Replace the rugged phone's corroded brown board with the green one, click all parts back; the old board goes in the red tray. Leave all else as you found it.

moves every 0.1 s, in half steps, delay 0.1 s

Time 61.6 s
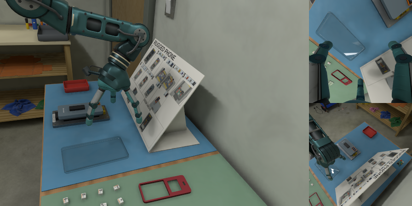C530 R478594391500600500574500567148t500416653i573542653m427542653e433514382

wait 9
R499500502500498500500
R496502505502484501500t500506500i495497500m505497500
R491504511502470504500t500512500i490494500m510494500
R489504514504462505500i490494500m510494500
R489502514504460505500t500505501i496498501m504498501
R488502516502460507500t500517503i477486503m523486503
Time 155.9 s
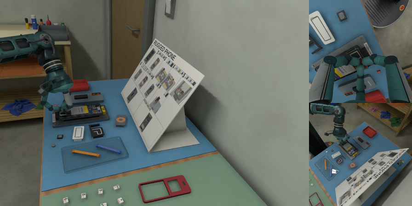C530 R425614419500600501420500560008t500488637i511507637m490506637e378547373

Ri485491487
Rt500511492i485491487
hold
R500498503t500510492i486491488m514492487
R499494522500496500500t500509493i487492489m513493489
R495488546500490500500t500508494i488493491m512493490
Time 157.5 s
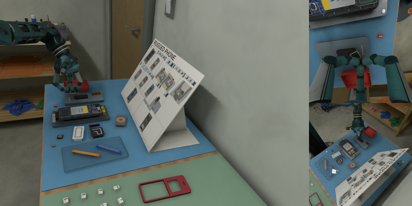C530 R420613458503600501404502527001t500491635i508505635m493504635e383535403

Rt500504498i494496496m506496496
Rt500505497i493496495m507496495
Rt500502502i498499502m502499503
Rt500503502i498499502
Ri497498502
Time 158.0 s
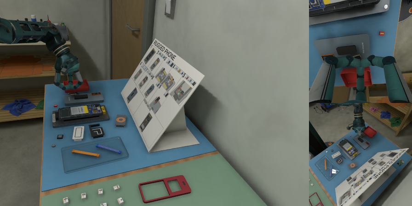C530 R420612458503600501404502527000t500492636i507504636m494504636e383535402

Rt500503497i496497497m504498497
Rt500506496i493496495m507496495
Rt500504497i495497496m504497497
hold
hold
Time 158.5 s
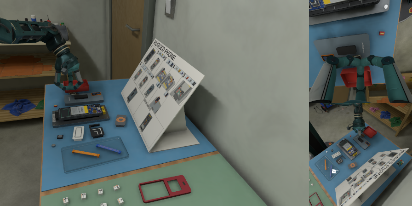C530 R420613458503600501404502527000t500493637i507504637m494504637e383535402

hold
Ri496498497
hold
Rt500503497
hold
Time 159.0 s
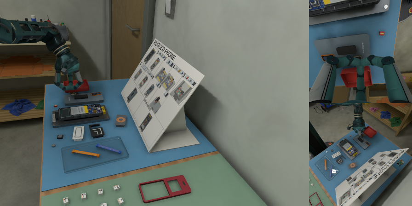C530 R420613458503600501404502527000t500492638i507504637m494504637e383535402

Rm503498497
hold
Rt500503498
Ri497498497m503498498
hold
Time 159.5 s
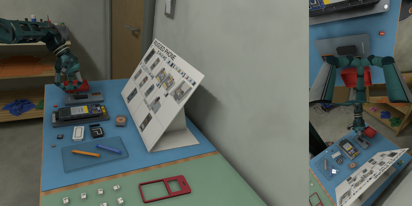C530 R420613458503600501404502527000t500492637i507504637m493504637e383535402

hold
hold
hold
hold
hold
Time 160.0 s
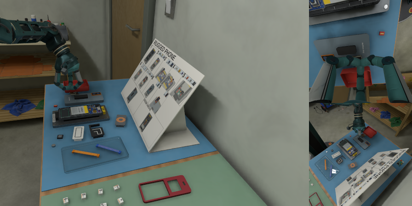C530 R420613458503600501404502527000t500492637i507504637m493504637e383535402

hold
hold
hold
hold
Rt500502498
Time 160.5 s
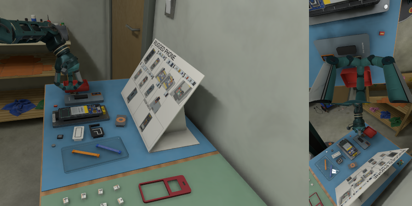C530 R420613458503600501404502527000t500492637i507504637m493504637e383535402

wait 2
Rt500500498i499499498m500500498
Rt500494499i505503499m495503499
Rt500488500i510506500m489506500
Rt500488500i511506500m489506501
Rt500493500
hold
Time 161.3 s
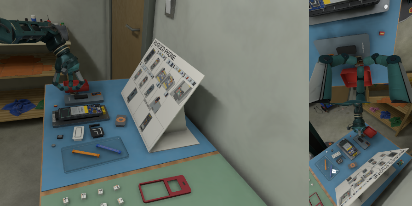C530 R420613458503600501404502527021t500480636i516509636m484509636e383535402

Ri501501500
Rm501500500
hold
Rt500501500i499499500
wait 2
R499500504500484500500t500503500i497498500m503499500
R498502509500470500500t500502499i498499499m503498498
R497504510500462500500t500501500i499499500m502499500
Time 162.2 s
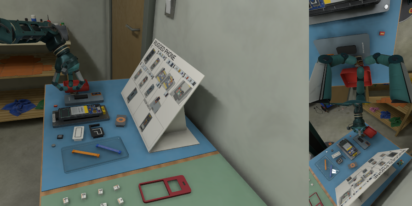C530 R420612458503600501403502524022t500481636i517510636m483510637e382535402

R497502510500462500500t500501499i497499498m503498498
R497502508499460502500t500505498i493496496m507496496
R498502506499460502500t500501500i499499500m501499500
R500504507500462500500t500503499i496498498m504498498
R498504506500462500500t500498502i503502503m496502503
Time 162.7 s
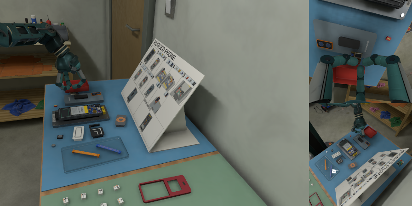C530 R419613461502600501401502490010t500485635i511507633m489506633e381538398

R498504506500462500500
R501502506500462500500
R499504504500462500500i502501501
R498502506499462502500
R498504506499462502500
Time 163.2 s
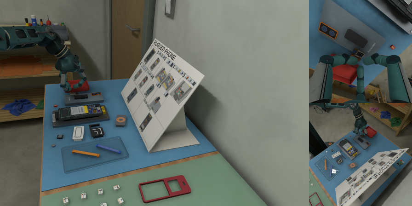C530 R419614462501600501411501454017t500483636i514508636m486508636e381540393

R500504507500462500500
R498504506500462500500
R498504506499462502500
R497506508499462502500
R498506509502464501500
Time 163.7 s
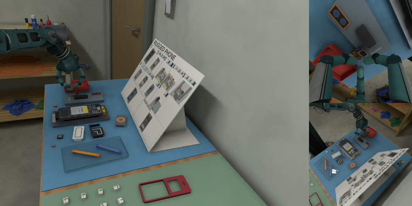C530 R418615464500600500432500427017t500483636i515508636m486508636e382540392

R499504504502476501500
R500502500
hold
hold
R500510500
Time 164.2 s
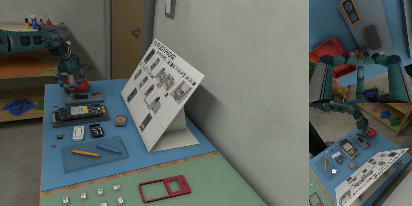C530 R418616465500600500443500418017t500483636i515508636m486508636e383540392

R500520500
R500520500
R499514502
R499510502
R500508500
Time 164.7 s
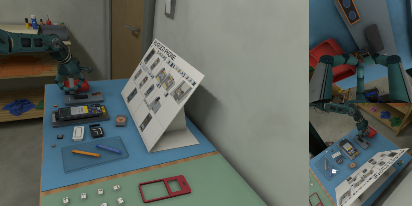C530 R418620465500600500442500418017t500483636i515508636m486508636e384540393

hold
R500502500
hold
hold
hold
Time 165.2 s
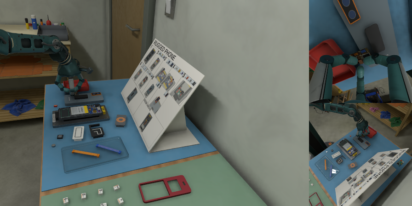C530 R418621465500600500442500418017t500483636i515508636m486508636e384539394

hold
R502502501
hold
hold
hold
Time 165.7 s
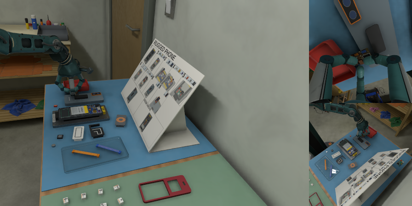C530 R418621465500600500442500418017t500483636i515508636m486508636e384539394

hold
Rt500503500i498499500m502499500
Rt500505500i496498500m504498500
Rt500505500
Rt500505500i496498500m504498500
Rt500504500i496498500m504498500
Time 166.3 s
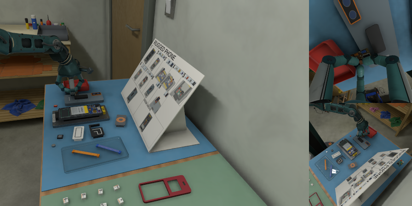C530 R418621465500600500442500418010t500487636i512507636m488507636e384539394

Rt500499500i496498500m501500500
Rt500503497i496498497m505497496
Rt500506494i492495493m509495492
Rt500510493i489494490m513492489
Rt500510493
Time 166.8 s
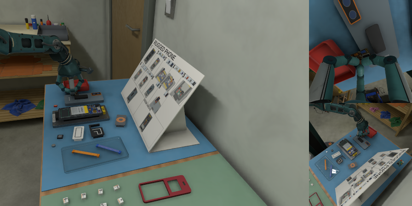C530 R418621465500600500442500418008t500488637i510506637m489507637e384539394

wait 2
R500498500
R500496497
R500492497
R501490498
R502484501
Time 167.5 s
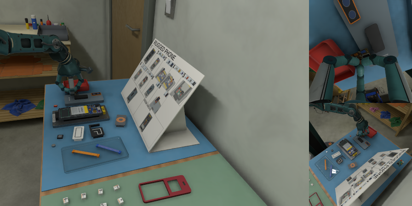C530 R418620465500600500442500418008t500488637i510506637m489507637e384540393

R501482498
R500478500
R501480498
R500486500
hold
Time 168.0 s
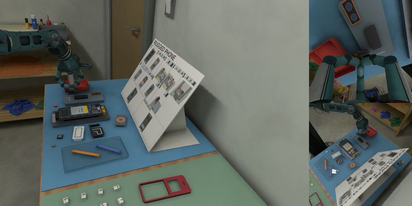C530 R418615465500600500442500418008t500488637i510506637m489507637e383541391

hold
hold
R500492503501512498500
R501486506504522498500
R500488510506530499500m513491489
R500494513506532499500m513491489
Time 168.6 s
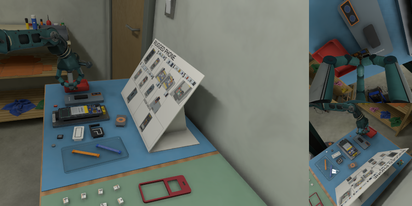C530 R418613465501600502435502424008t500488637i510506637m489507637e382541392

R501496516504532498500m513491489
R501498516505532496500m513491489
R502498517507532498500m512491489
R502498517506532499500m512491489
R501498518506530499500i490494491m512491489
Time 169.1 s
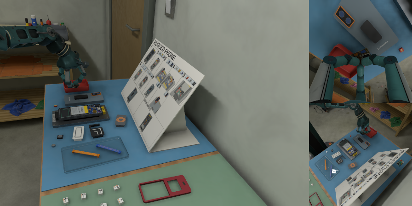C530 R419613470503600507416506446008t500488637i510506637m489507637e382539396

R499498517504524498500m512491489
R500498513503514500500m512491488
Rm512491488
Rm512491489
Rm512491489
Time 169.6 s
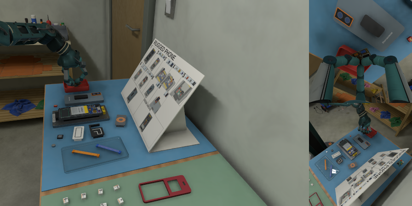C530 R419612473505600509409508459008t500488637i510506636m489507637e382537400

Rm512491489
Rm512491489
Rm512491489
Rm512491489
Rm512490489e498514496
Rm512490489e498524493
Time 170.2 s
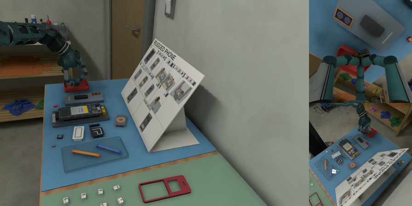C530 R419612473505600509409508459008t500488637i510506636m489507637e382537400

Rm512490489e496530492
Rm512490489e498530493
R500498500m512490489e498534493
Rm512490489e498540493
Rm512490489e498542493
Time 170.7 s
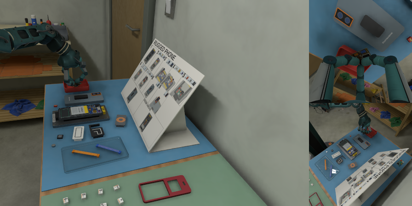C530 R419612472505600509409508459008t500488637i510506636m489507637e381544398

Ri490494492m512490489e498544496
Rm512490489e498544499
Rm512490489e500544500
Rm512490489e500544500
Rm512490489e500544503
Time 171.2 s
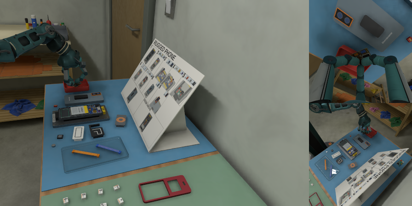C530 R419612472505600509409508459008t500488637i510506636m489507637e381557397

Rm512490489e500544503
Rm512490489e501542506
Rm512490489e502540507
Rm512490489e502540507
Rm512490489e502536507
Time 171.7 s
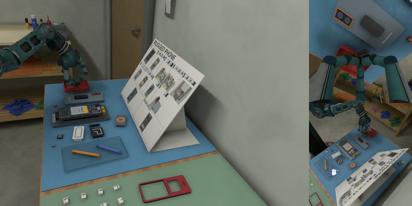C530 R419612472505600509409508459008t500488637i510506636m489507637e381566398

Rm512490489e502530507
Rm512490488e502524507
R500502500m512489488e501518506
Rm512489488e502514504
Rm512489488
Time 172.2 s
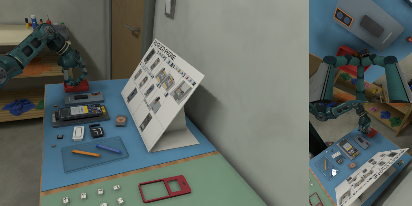C530 R419612472505600509409508459008t500488637i510506636m489507637e381574399

Rm512489488
Rm512489488
Rm512489488
Rm512489488
Ri491494492m512489488
Rm512489488
R500502507501510498500m512489488
R501504518504524498500i491494493m511490489
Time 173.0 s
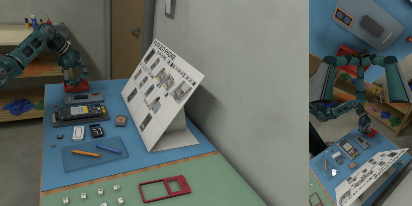C530 R419612472505600509409508459008t500488637i510506636m489507637e381574400

R501504526507534498500t500508495i495496496m508491492
R501504526507538498500m509491491
R500504523507538498500m509491491
R501504518507538498500t500507494m509491492
R499504517508540499500m509491492
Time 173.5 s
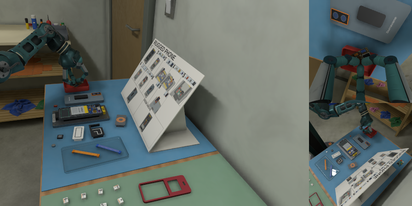C530 R419613478509599512402511486008t500488637i510506637m489506637e381571406

R500502520508540499500m508491492
R501504521507536498500m508491492
R502504524505532496500m508491492
R501504518504522498500m508491492
Rm508491492
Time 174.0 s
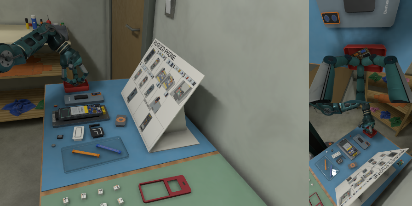C530 R420614483515598514403512519008t500488637i510506637m489506637e380565414

R500500500m508491492
Rm508491492
Rm508491492
R500506500m508491492
R499514502t500508494m508491492
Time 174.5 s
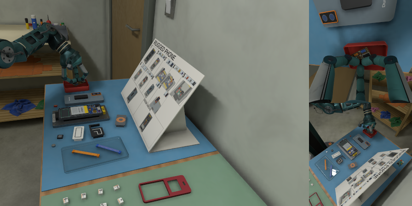C530 R420614484516598514404512523008t500488637i510506637m489506637e380563415

R499526502502498501500m508491492
R499534502m508491492
R501534498m508491492
R500522500m508491492
R500510500m508491492
